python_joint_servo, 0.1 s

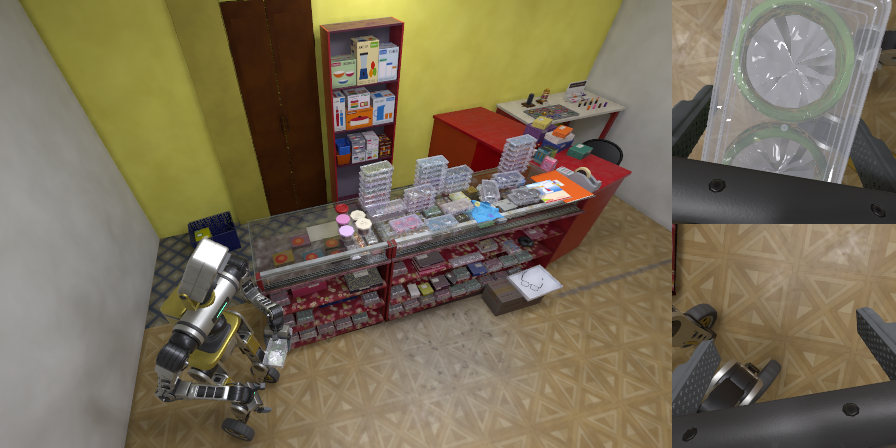R joints -27 9 -11 118 -162 72 -41, 268 -134 747, 25 32 -92, 79 -62 0, 110. L joints -10 11 -24 131 -157 104 -46, 266 75 854, 6 -34 -94, -99 -17 0, 100. Torso joints 474. Base. Camera 834 -536 2359, -26 69 -68, 95 31 -5
right.servo_j([-0.467, 0.161, -0.187, 2.067, -2.822, 1.253, -0.708])
right.gripper.move(0.110)
left.servo_j([-0.166, 0.187, -0.418, 2.281, -2.745, 1.817, -0.798])
left.gripper.move(0.100)
torso.move(0.474)
base.move(0.000, 0.000, 0.000)

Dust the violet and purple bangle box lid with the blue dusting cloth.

right.servo_j([-0.472, 0.162, -0.186, 2.070, -2.821, 1.249, -0.710])
left.servo_j([-0.167, 0.187, -0.420, 2.285, -2.748, 1.819, -0.796])
left.gripper.move(0.093)
base.move(0.018, 0.000, 0.038)
